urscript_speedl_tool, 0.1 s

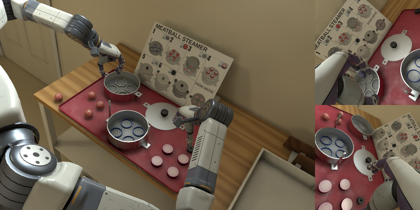R 181 744 620, 0 100 1, -33 -1 94, 96, tips 15 -12 123, 23 106 124, 6 106 125, -10 40 66, -21 39 60. L -95 710 859, 0 100 0, -89 0 -46, 42, tips 15 -19 124, 24 -76 125, 6 -76 125, -10 -40 65, -21 -39 59. Base. Camera 952, 9 71 70, 99 -12 0

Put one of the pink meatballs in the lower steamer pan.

speedl(in_tool([0.000, 0.000, 0.000, 0.00, 0.00, 0.00]), a=5) # right
rq_move(0) # right
set_thumb([0.000, 0.000, 0.000]) # right
set_index([0.000, 0.000, 0.000]) # right
set_middle([0.000, 0.000, 0.000]) # right
set_ring([0.000, 0.000, 0.000]) # right
set_little([0.000, 0.000, 0.000]) # right
speedl(in_tool([-0.084, 0.056, 0.217, -0.01, 0.00, 0.17]), a=5) # left
rq_move(130) # left
set_thumb([0.000, 0.000, 0.000]) # left
set_index([0.000, 0.000, 0.000]) # left
set_middle([0.000, 0.000, 0.000]) # left
set_ring([0.000, 0.000, 0.000]) # left
set_little([0.000, 0.000, 0.000]) # left
set_base([0.000, 0.000, 0.00])
